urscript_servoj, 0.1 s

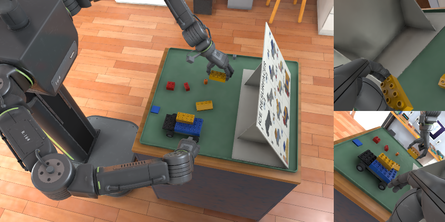R joints 85 41 -94 66 125 -67 -73, 587 -193 121, 0 1 -100, 3 100 1, 76, tips 12 -5 104, 20 84 105, 5 83 105, -9 34 55, -18 32 50. L joints 101 34 -122 85 67 -41 60, 641 170 103, 0 1 -100, -99 13 0, 59, tips 13 -5 105, 20 -76 105, 6 -76 105, -9 -36 47, -18 -35 43. Torso joints 683. Base. Camera 691 -512 958, -21 48 -85, 97 24 -10
servoj([1.4832, 0.7147, -1.6350, 1.1578, 2.1804, -1.1712, -1.2668]) # right
rq_move(15) # right
set_thumb([0.012, -0.005, 0.104]) # right
set_index([0.020, 0.084, 0.105]) # right
set_middle([0.005, 0.083, 0.105]) # right
set_ring([-0.009, 0.034, 0.055]) # right
set_little([-0.018, 0.032, 0.050]) # right
servoj([1.7579, 0.6016, -2.1294, 1.4825, 1.1677, -0.7070, 1.0469]) # left
rq_move(70) # left
set_thumb([0.013, -0.005, 0.105]) # left
set_index([0.020, -0.076, 0.105]) # left
set_middle([0.006, -0.076, 0.105]) # left
set_ring([-0.009, -0.036, 0.047]) # left
set_little([-0.018, -0.035, 0.043]) # left
set_torso([0.683])
set_base([0.000, 0.000, 0.0000])

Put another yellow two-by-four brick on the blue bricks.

servoj([1.4822, 0.7151, -1.6350, 1.1581, 2.1801, -1.1698, -1.2675]) # right
rq_move(16) # right
set_index([0.020, 0.083, 0.105]) # right
set_middle([0.005, 0.084, 0.105]) # right
servoj([1.7891, 0.4892, -2.1049, 1.5945, 1.0802, -0.8457, 1.2969]) # left
rq_move(116) # left
set_thumb([0.013, -0.024, 0.103]) # left
set_index([0.020, -0.066, 0.105]) # left
set_middle([0.005, -0.066, 0.104]) # left
set_little([-0.018, -0.034, 0.043]) # left
